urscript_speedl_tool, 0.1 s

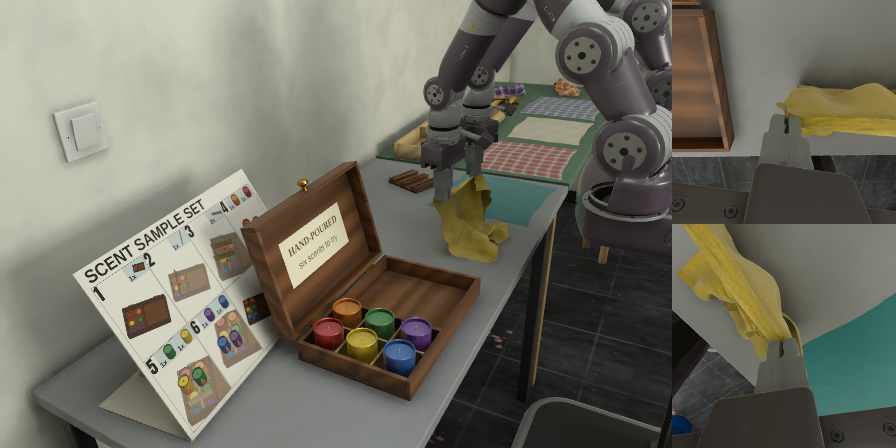R 293 488 1220, -1 100 -2, -53 1 85, 2. L 199 488 1085, 2 100 1, 67 -2 74, 2. Base. Camera 650, -3 45 89, 100 6 0

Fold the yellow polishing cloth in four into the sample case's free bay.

speedl(in_tool([0.036, 0.089, 0.121, 0.00, 0.00, 0.00]), a=5) # right
rq_move(255) # right
speedl(in_tool([0.094, -0.015, 0.118, 0.00, 0.00, 0.00]), a=5) # left
rq_move(244) # left
set_base([0.000, 0.000, 0.00])
